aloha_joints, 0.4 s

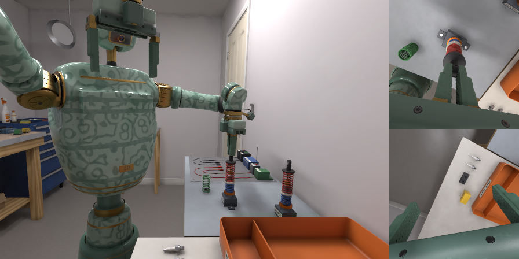R joints 134 32 -102 87 -102 127 -163, 450 -169 1304, 0 0 -100, 11 99 0, 110. L joints 82 55 -73 112 127 -122 -24, 433 263 1061, 0 0 -100, 85 -53 0, 8. Torso joints 387. Base. Camera 856 -404 1242, -67 73 -13, 73 68 3
[1.428, 0.962, -1.280, 1.961, 2.221, -2.128, -0.421, 0.07, 2.344, 0.562, -1.778, 1.523, -1.783, 2.211, -2.853, 1.00, 0.387, 0.000, 0.000, 0.000]

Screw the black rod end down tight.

[1.282, 0.927, -1.092, 1.956, 2.257, -2.290, -1.278, 0.00, 2.343, 0.561, -1.778, 1.523, -1.783, 2.210, -2.853, 1.00, 0.387, 0.000, 0.000, 0.000]
